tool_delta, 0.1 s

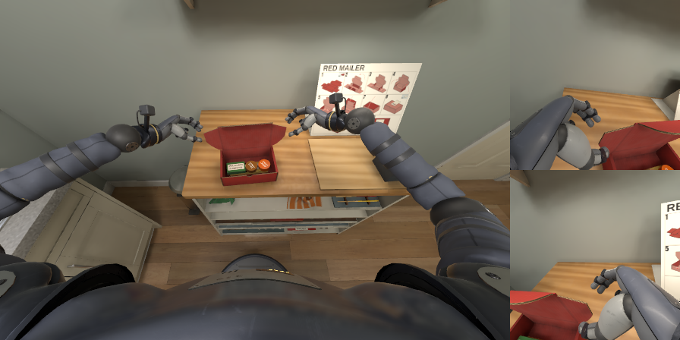R 133 442 478, -77 64 -1, -2 0 100, 57, tips 16 11 125, 24 83 125, 6 83 125, -10 40 66, -21 39 60. L -204 441 442, 75 64 14, 19 0 -98, 42, tips 15 -18 125, 24 -75 125, 6 -75 126, -10 -40 66, -22 -39 60. Base. Head 0 57. Camera 1495, 0 84 54, 100 0 0

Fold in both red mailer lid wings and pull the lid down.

R501499507500500500495t499504500i500495500m500496500r500500499l500500500 L502500507500500500494t500494500i500504500m500505500r500500500l500500500 B500500500
